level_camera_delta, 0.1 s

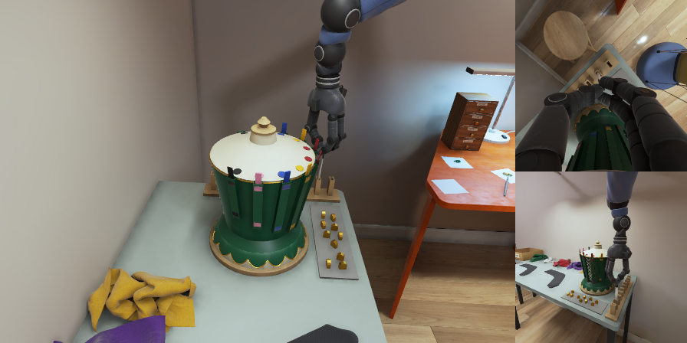R 198 443 871, 6 100 0, 65 -4 -76, 0, tips 0 -8 175, 15 7 177, -15 4 177. Base. Camera 619, 1 52 85, 100 -3 0

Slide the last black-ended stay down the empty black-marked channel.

R499454499500499500500t500507497i500494497m500496498 B500500500
